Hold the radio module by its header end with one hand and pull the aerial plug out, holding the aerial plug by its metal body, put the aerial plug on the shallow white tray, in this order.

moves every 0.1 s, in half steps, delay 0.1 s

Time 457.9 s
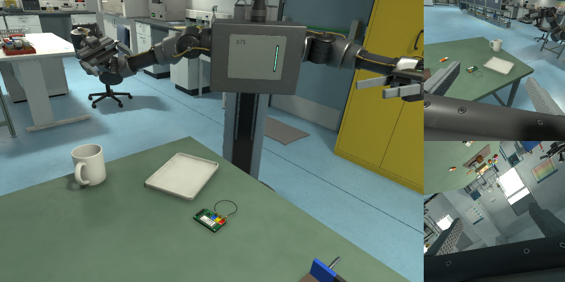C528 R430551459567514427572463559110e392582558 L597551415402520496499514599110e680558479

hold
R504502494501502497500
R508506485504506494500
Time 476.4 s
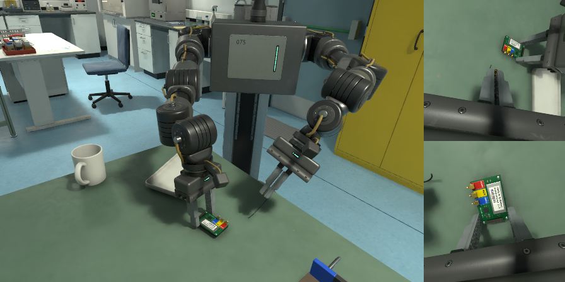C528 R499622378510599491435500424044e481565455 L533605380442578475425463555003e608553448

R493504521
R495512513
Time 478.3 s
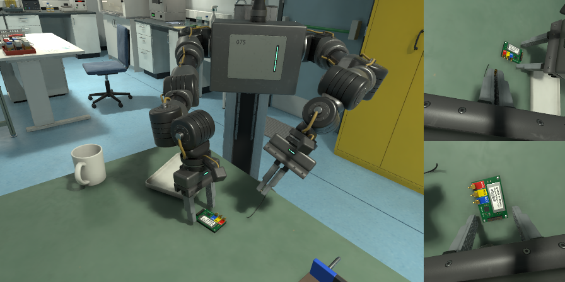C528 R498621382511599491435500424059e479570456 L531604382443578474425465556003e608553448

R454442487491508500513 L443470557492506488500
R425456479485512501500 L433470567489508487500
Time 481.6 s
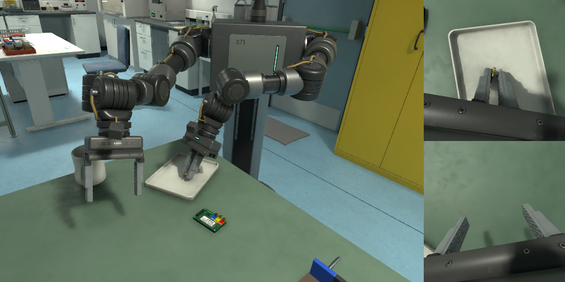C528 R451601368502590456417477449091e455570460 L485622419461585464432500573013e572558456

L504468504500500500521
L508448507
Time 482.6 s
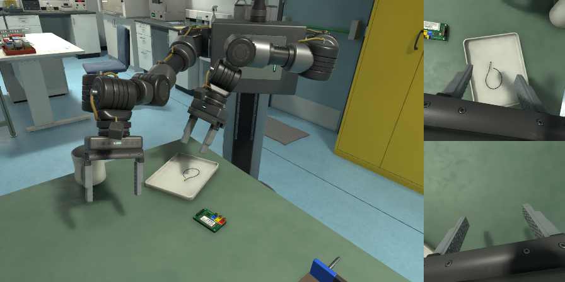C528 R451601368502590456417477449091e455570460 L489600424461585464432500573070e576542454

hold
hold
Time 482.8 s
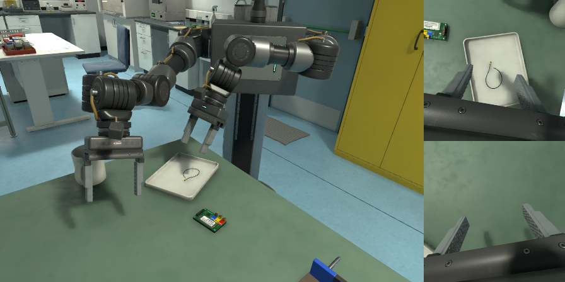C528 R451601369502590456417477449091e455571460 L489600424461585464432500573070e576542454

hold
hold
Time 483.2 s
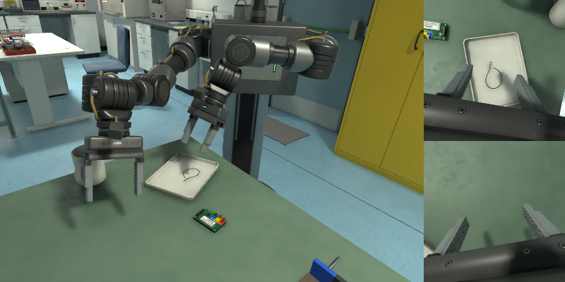C528 R451601369502590456417477449091e455571460 L489600424461585464432500573070e576542454

hold
hold
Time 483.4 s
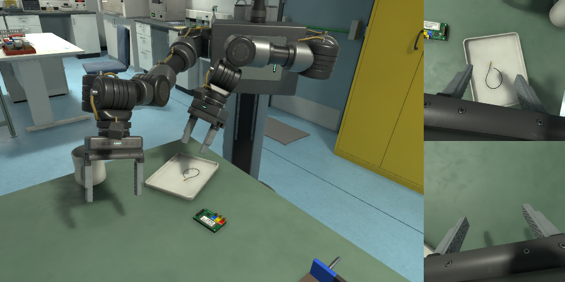C528 R451601368502590456417477449091e455571460 L489600424461585464432500573070e576542454

hold
hold
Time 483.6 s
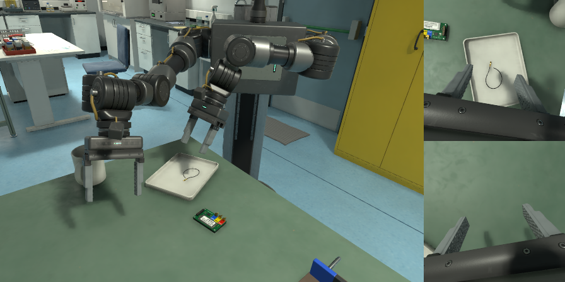C528 R451601368502590456417477449091e455571460 L489600424461585464432500573070e576542454

hold
hold
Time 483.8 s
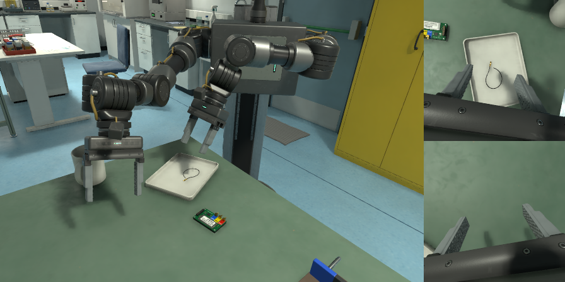C528 R451601368502590456417477449091e455571460 L489600424461585464432500573070e576542454

hold
hold
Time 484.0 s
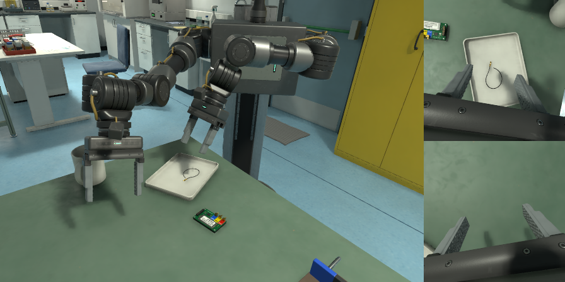C528 R451601368502590456417477449091e455571460 L489600424461585464432500573070e576542454

hold
hold
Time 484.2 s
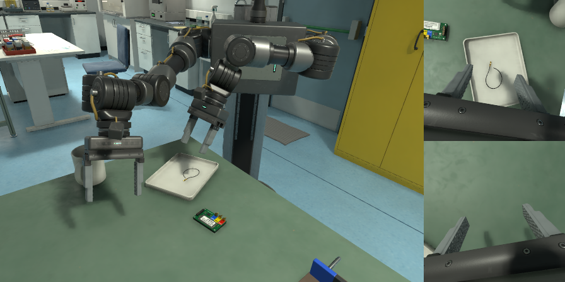C528 R451601368502590456417477449091e455571460 L489600424461585464432500573070e576542454

hold
hold
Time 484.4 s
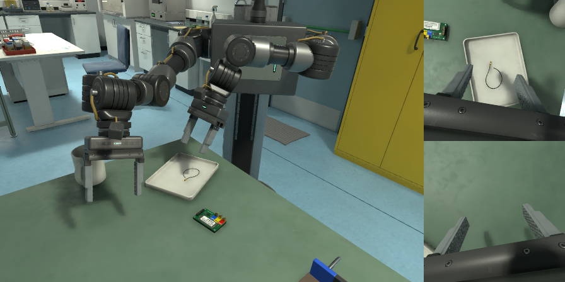C528 R451601368502590456417477449091e455571460 L489600424461585464432500573070e576542454

hold
hold
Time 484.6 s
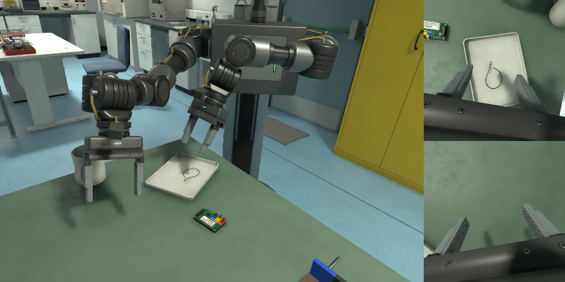C528 R451601368502590456417477449091e455571460 L489600424461585464432500573070e576542454

hold
hold
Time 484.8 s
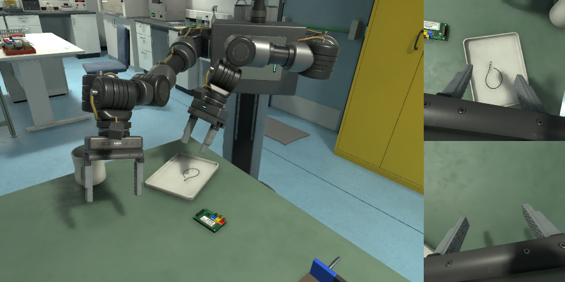C528 R451601368502590456417477449091e455571460 L489600424461585464432500573070e576542454

hold
hold
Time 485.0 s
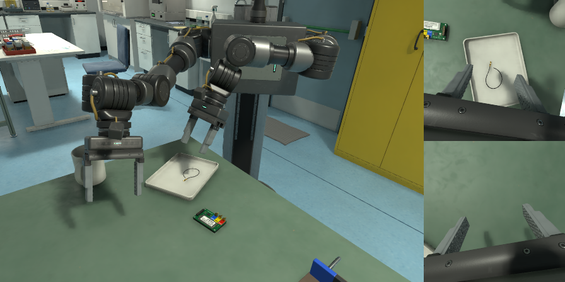C528 R451601368502590456417477449091e455571460 L489600424461585464432500573070e576542454

done
